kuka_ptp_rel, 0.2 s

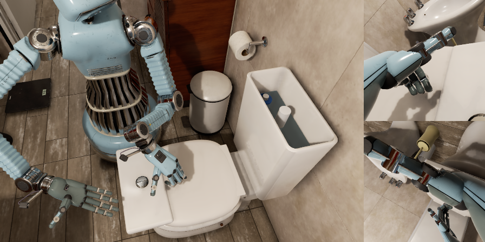R joints 86 67 -104 83 -128 -46 29, 686 -99 181, 39 65 65, 23 61 -76, 108, tips 123 35 39, 29 204 87, 4 218 91, -22 205 91, -43 176 76. L joints 47 20 -20 108 -13 -109 69, 618 165 78, -12 -13 -98, -70 -69 18, 0, tips 112 -93 55, 24 -101 125, 6 -111 125, -11 -116 122, -30 -152 106. Torso joints 86. Camera 1095 115 1083, -59 14 -80, 23 97 1

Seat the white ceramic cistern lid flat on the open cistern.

R: PTP_REL {A1 -2.90, A2 1.74, A3 -0.66, A4 4.91, A5 0.29, A6 -3.53, A7 2.00}
R: SET_ring({ring_x 0.9, ring_y 0.1, ring_z 0.1})
L: PTP_REL {A1 2.60, A2 -0.06, A3 -1.69, A4 -3.92, A5 -0.01, A6 4.91, A7 -1.71}
L: GRIP(0.4)
